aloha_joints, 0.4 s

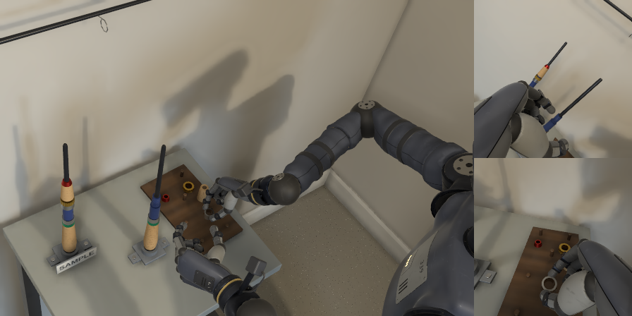R joints 63 40 -87 112 20 -76 127, 568 -108 57, 29 39 -87, 80 -59 0, 11, tips 15 28 124, 15 63 126, 7 44 68, -10 40 62, -22 40 56. L joints 22 36 -12 133 38 -58 96, 528 119 306, 37 -89 -25, -92 -38 0, 27, tips 15 -18 125, 15 -76 125, 6 -43 74, -10 -40 66, -21 -39 60. Torso joints 594. Camera 365 773 1303, 13 -65 -75, -90 -39 18
[0.390, 0.621, -0.215, 2.324, 0.659, -1.021, 1.674, 0.28, 0.015, -0.018, 0.125, 0.015, -0.076, 0.125, 0.006, -0.043, 0.074, -0.010, -0.040, 0.066, -0.021, -0.039, 0.060, 1.106, 0.694, -1.512, 1.949, 0.353, -1.333, 2.211, 0.11, 0.015, 0.028, 0.124, 0.015, 0.063, 0.126, 0.007, 0.044, 0.068, -0.010, 0.040, 0.062, -0.022, 0.040, 0.056, 0.594]

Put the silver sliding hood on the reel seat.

[0.390, 0.621, -0.215, 2.324, 0.660, -1.022, 1.674, 0.28, 0.015, -0.017, 0.124, 0.015, -0.077, 0.125, 0.006, -0.043, 0.075, -0.010, -0.040, 0.066, -0.021, -0.039, 0.059, 1.261, 0.671, -1.438, 1.974, 0.551, -1.385, 2.083, 0.00, 0.015, 0.033, 0.123, 0.016, 0.059, 0.124, 0.007, 0.044, 0.068, -0.010, 0.041, 0.061, -0.022, 0.040, 0.054, 0.594]
